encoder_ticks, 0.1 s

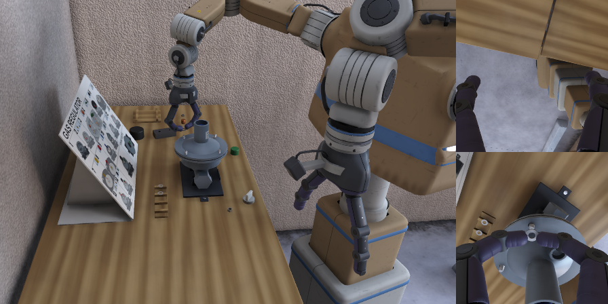R joints 114 53 -129 99 -68 10 -62, 381 -412 147, 0 1 -100, -96 -26 0, 9, tips 0 -13 130, 0 13 130. L joints 137 31 -127 99 -75 36 -120, 398 293 321, 0 0 -100, 0 -100 0, 126, tips 0 75 146, 0 -74 147. Torso joints 549. Base. Camera 744 649 714, -38 -78 -49, -91 41 5
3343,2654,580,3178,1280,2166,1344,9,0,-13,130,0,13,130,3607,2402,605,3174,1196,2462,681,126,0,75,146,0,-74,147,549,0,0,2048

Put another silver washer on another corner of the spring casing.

3342,2651,582,3178,1280,2167,1347,0,0,-8,127,0,5,126,3607,2402,605,3174,1196,2462,682,126,0,75,146,0,-74,147,549,0,0,2048
